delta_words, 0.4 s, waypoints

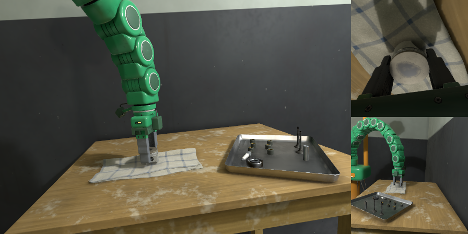R -96 204 578, 0 100 0, 24 0 97, 53. Camera 985, -1 16 99, 100 8 0

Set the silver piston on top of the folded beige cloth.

R left 1 down 8 near 1 close 10
